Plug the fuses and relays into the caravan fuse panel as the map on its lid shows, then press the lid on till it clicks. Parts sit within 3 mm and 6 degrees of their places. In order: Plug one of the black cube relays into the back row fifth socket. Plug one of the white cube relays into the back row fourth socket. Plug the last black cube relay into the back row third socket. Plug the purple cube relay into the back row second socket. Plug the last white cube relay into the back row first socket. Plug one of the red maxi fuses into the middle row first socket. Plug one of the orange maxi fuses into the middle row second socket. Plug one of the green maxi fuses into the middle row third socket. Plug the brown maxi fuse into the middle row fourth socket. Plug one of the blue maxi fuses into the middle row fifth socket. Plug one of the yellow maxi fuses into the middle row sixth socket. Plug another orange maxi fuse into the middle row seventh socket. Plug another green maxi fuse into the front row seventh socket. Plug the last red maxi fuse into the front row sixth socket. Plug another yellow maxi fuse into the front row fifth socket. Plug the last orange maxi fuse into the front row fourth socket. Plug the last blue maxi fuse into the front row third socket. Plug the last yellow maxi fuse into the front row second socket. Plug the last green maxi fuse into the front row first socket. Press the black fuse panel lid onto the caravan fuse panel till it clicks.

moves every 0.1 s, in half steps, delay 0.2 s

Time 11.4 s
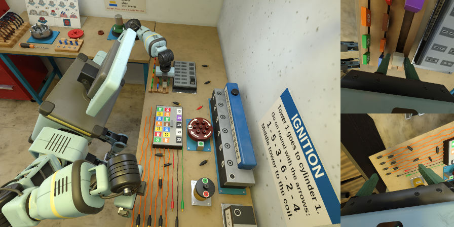C554 R480664289501600499518500598110e409634273 L507721469500600500600500495034e459664529

L499498498
L499484498
L503466501500498500500
L516440505500486500500
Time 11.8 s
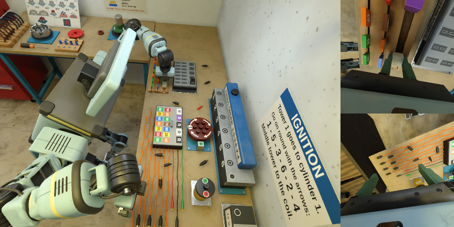C554 R480664289501600499518500598110e409634273 L507721469500600501600500495027e459663529

L533422512500468500500e504472487
L562438519500440500500
L586468530500418500500
L596490533500408500500
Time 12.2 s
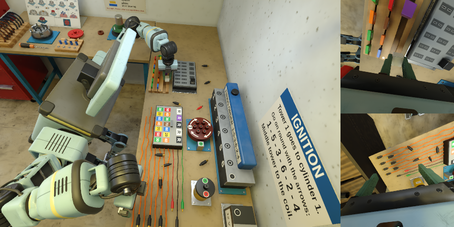C554 R480664289501600499518500598110e409634273 L512707471500600500599500513027e459659527

L598498532499406498500
L599502534501404497500
L597502535501406497500
L596510533499408498500
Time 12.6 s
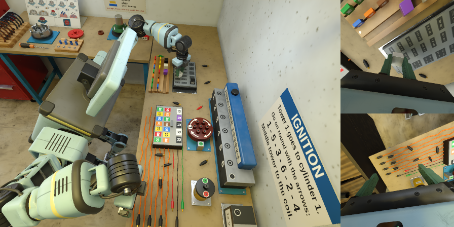C554 R480664289501600499518500598110e409634273 L533705478499600500568501573027e466652519

L588522531500416500500
L558534520502446499500
L525542509501476497500
L505536504
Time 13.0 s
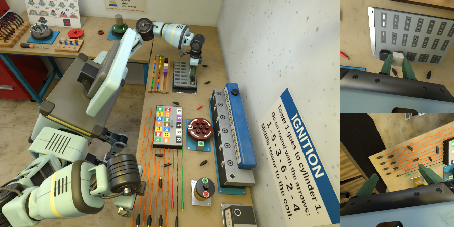C554 R480664289501600499518500598110e409634273 L552708484499600500511500599027e478650508

L499526503
L500514500500500500500
L500506500
hold
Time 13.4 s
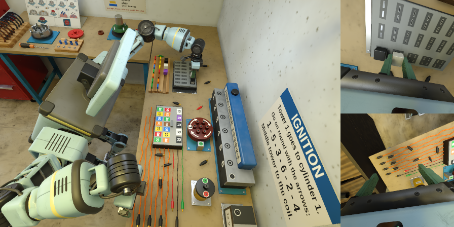C554 R480664289501600499518500598110e409634273 L554714485500600500505500600027e480653507

hold
L500518500
L498528501
L501538502
L501544502
L501544502
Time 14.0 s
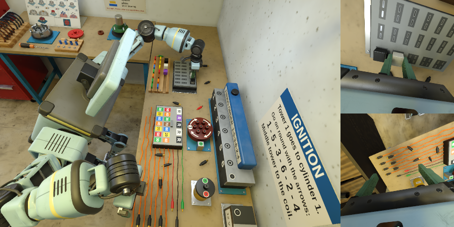C554 R480664289501600499518500598110e409634273 L553715485501600500505500600027e480653507

L501534502
L501520502
L501508502
L500504500
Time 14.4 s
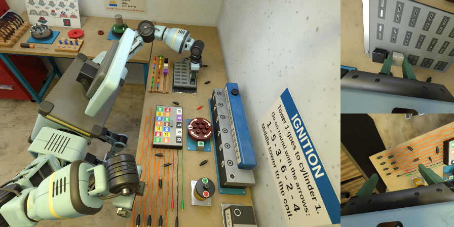C554 R480664289501600500518500598110e409634273 L553716485501600500505500600027e480654508

hold
hold
hold
L500504500500500500510
L500504500500500500506
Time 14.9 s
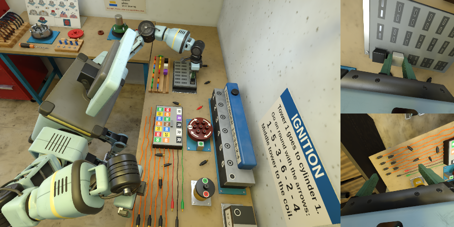C554 R480664289501600499518500598110e409634273 L553716485500600500505500600027e480654508

hold
hold
L500490500
L500476500
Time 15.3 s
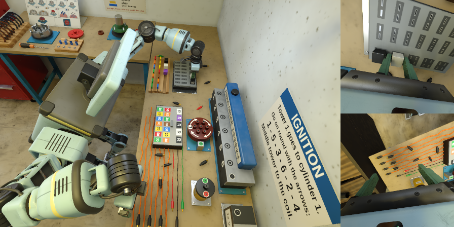C554 R480664289501600499518500598110e409634273 L554717485500600500505500600033e480654508

L489464513500512500500
L466456534500536500500
L439466561501560502500
L421486582501580502500
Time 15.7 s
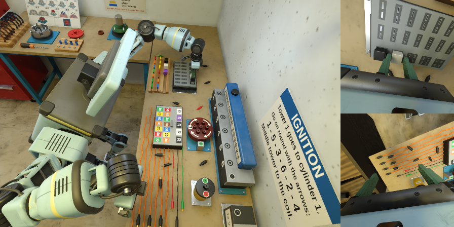C554 R480664289501600499518500598110e409634273 L553712486500600500509500600034e479652508

L414504590501590502504
L411508589500592500500
L410508590501594502504
L410508590501594502500
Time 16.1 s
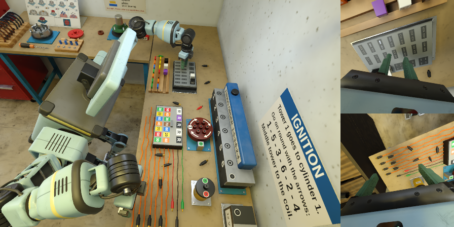C554 R480664289501600500518500598110e409634273 L537708502500600500560500580034e463658524

L427510572501576502500
L461508538501540502500
L484504517503518501500
L491502509503510501500
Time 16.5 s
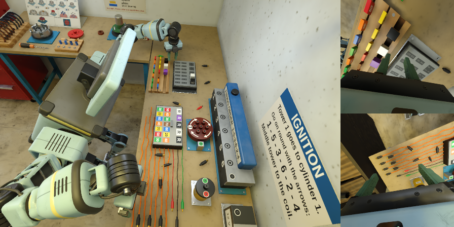C554 R480664290501600500518500598110e409634273 L519710519501600499596499527038e447679538

L491504509501508502500
L491504509501508502500
L491504509500508500500
L491504509500510500500
